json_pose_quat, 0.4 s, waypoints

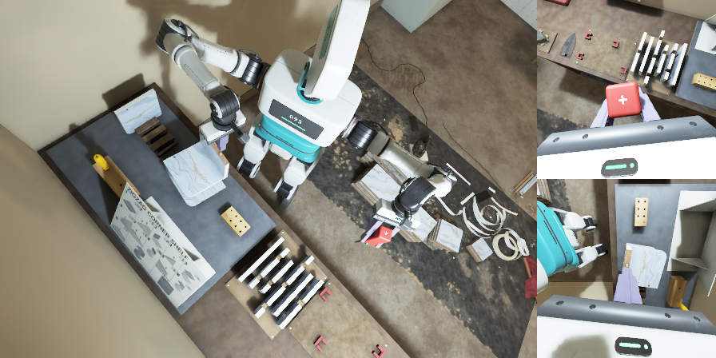R 366 -168 374, 0 0 -100, 90 -44 0, 0. L 386 422 372, 43 7 -90, 17 -99 0, 42. Base. Camera 758 36 1317, -37 -1 -93, -47 86 18
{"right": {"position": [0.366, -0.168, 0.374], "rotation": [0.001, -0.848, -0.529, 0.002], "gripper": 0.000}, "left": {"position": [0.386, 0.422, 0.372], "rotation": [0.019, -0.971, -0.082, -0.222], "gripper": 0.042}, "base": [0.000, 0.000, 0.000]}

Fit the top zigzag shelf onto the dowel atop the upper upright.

{"left": {"position": [0.386, 0.422, 0.373], "gripper": 0.032}, "base": [0.000, 0.000, -0.033]}
